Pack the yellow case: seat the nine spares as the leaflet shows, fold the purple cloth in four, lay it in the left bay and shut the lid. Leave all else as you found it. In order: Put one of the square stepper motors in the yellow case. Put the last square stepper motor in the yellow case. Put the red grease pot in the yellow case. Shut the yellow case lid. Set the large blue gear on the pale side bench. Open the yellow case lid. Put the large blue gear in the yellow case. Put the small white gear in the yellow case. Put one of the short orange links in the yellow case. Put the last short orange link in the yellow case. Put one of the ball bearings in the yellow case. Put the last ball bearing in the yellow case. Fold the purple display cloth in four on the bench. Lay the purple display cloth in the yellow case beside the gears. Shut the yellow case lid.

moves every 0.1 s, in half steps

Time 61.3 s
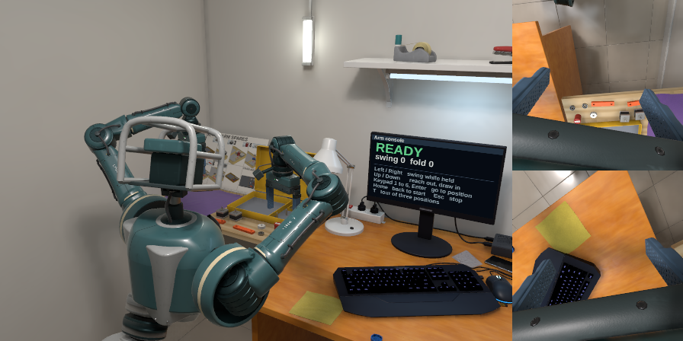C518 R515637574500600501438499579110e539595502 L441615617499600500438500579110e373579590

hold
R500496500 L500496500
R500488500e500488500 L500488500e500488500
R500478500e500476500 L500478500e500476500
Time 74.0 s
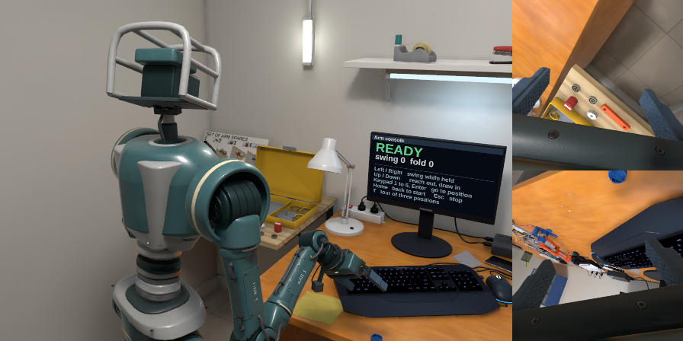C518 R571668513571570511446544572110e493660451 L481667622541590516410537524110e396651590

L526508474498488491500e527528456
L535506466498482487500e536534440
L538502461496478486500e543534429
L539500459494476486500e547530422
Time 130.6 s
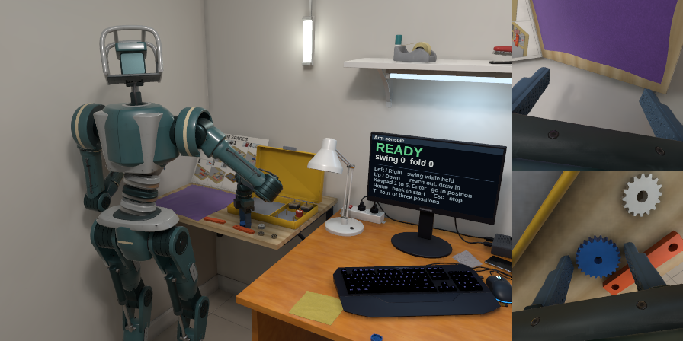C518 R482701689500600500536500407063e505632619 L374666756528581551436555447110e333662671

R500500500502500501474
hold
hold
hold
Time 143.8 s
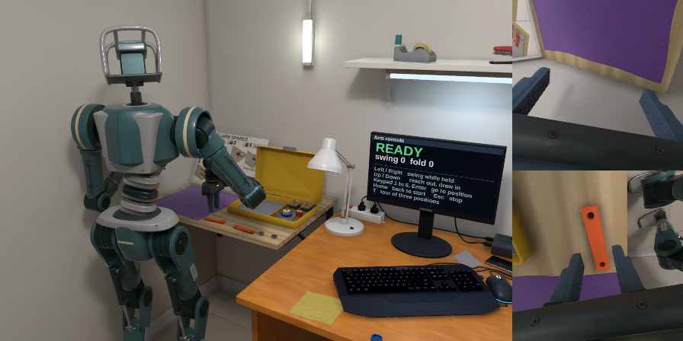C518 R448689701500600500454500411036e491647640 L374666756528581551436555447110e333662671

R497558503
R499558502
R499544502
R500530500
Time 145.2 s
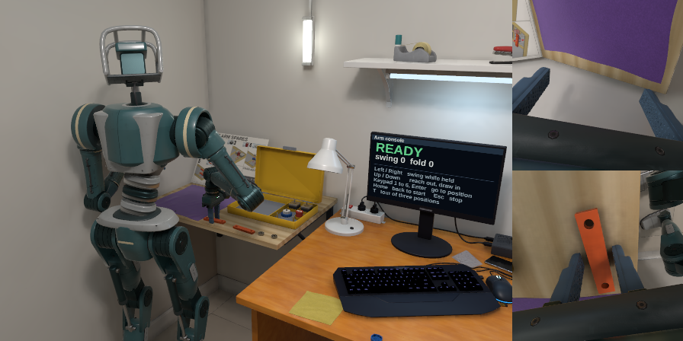C518 R448701701500600500453500412036e489649638 L374666756528581551436555447110e333662671

hold
R500498500500500500474
hold
R500500500
hold
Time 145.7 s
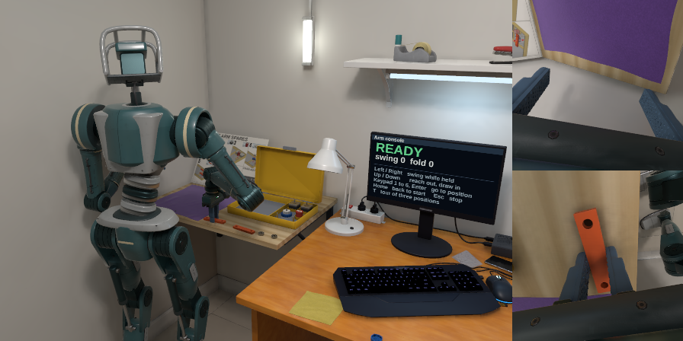C518 R448701701500600500453500412021e489649638 L374666756528581551436555447110e333662671

hold
hold
R500486500
R501460498
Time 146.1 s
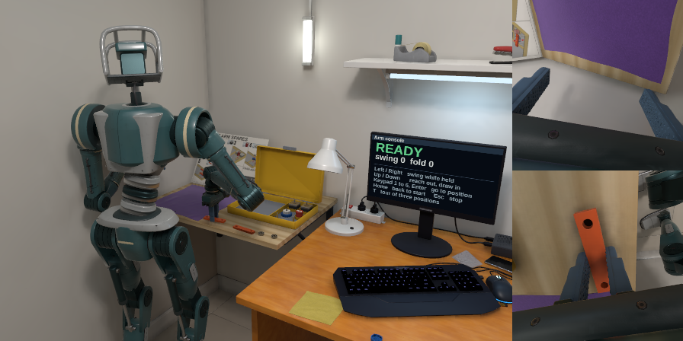C518 R448698701500600500453500412021e489649638 L374666756528582551436555447110e333662671

R509438498
R520430497
R540444497500502500500
R567472492498504499500
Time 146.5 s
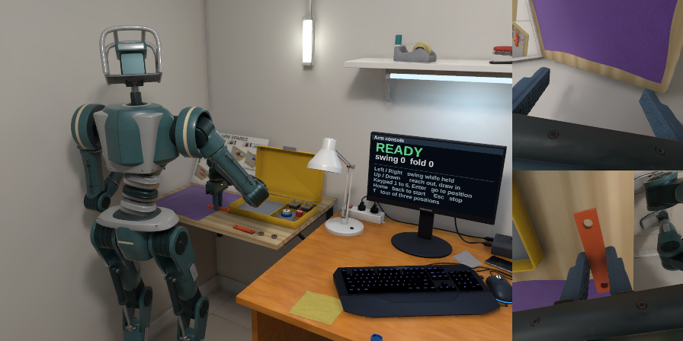C518 R454685701500600501453500412021e494645639 L374666756528581551436555447110e333662671

R582494490
R586502489500504500500
R588502492
R588504492500504500500e532462461
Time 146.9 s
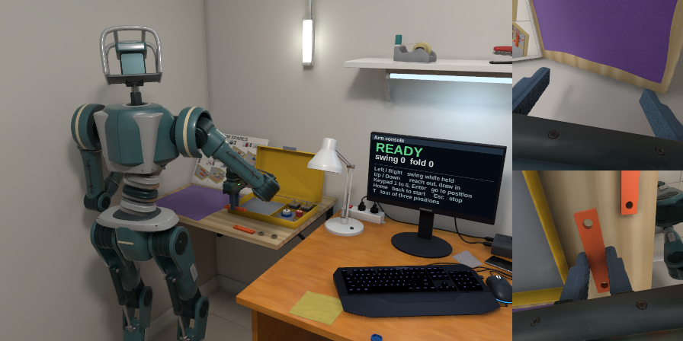C518 R474685699500600500450500413021e504637631 L374665756528581551436555447110e333662671

R588504492e529464465
R586504489500504500500
R586502489
R588502492501504498500
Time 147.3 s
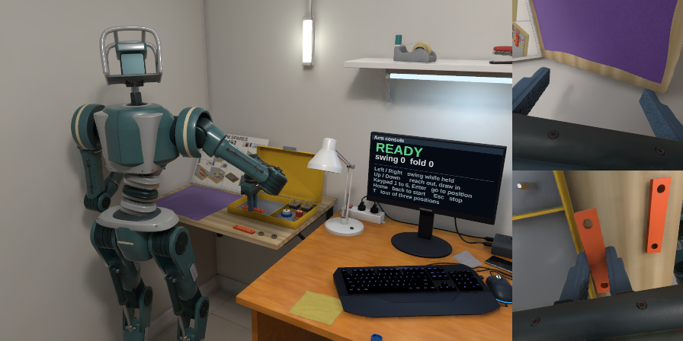C518 R493686696500600500448500415021e510628624 L374665756528581551436555447110e333662671

R588502492
R586502491500504500500
R586502489500504500500
R588502490500504500500
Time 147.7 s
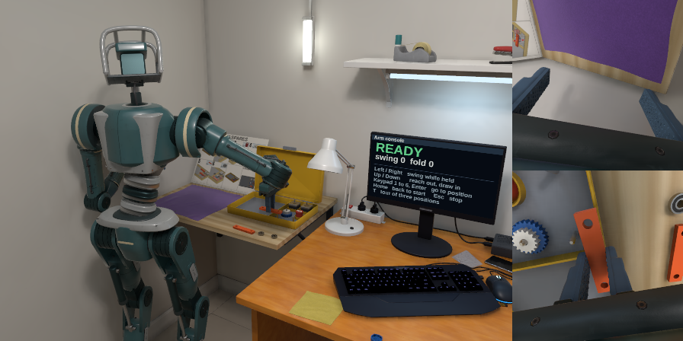C518 R512687694500600500446500416021e514620620 L374665756528581551436555447110e333662671

R581502492
R569502493501502498500
R547502495501502498500
R521500498
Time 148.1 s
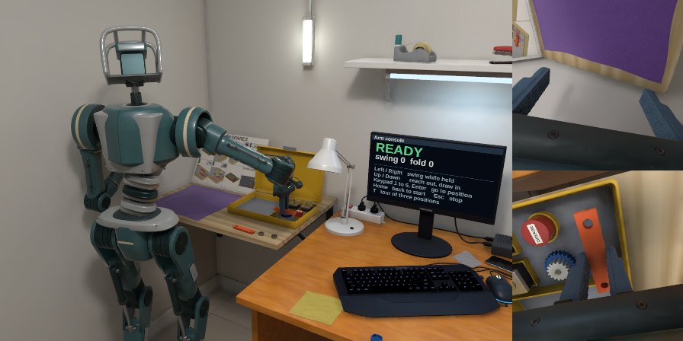C518 R525687693500600500444500417021e515617619 L374665756528581551436555447110e333662671

hold
R500500500
hold
R500506500
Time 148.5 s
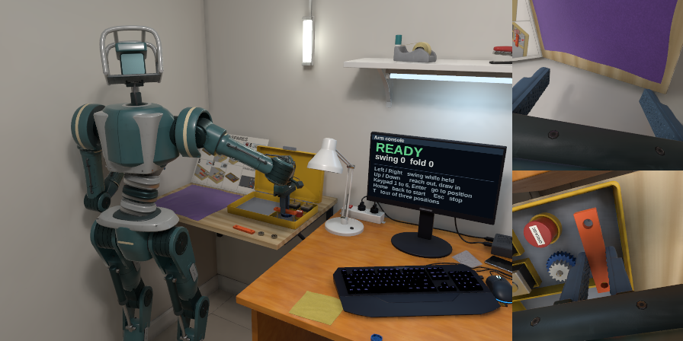C518 R525687693500600500444500417021e515617620 L374666756528581551436555447110e333662671

R502514501
R504520501500498500500
R504522501
R500526500
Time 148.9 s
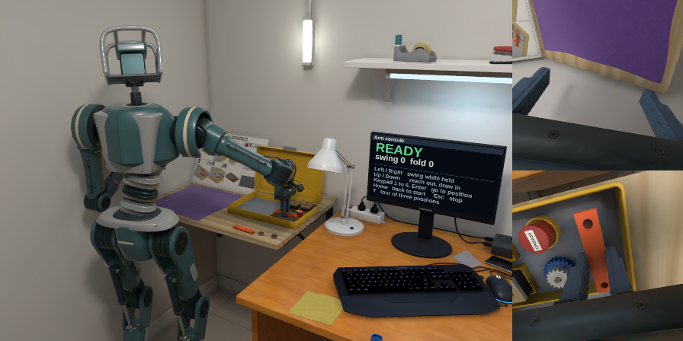C518 R526691693500600500445500417021e515619620 L374665756528581551436555447110e333662671

R500532500
R502534501
R502530501
R502522501
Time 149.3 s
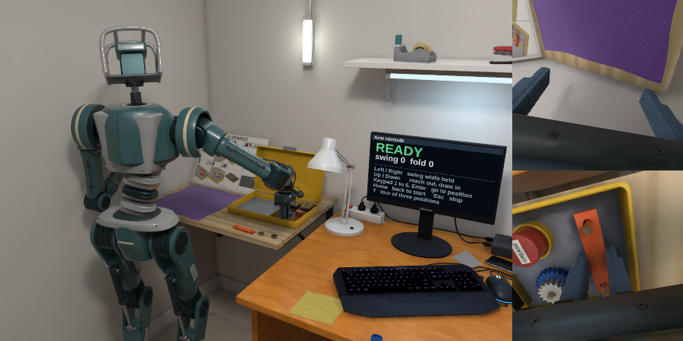C518 R526698693500600500445500417021e513623621 L374665756528581551436555447110e333662671

hold
R500504500
hold
hold
R500502500500500500510
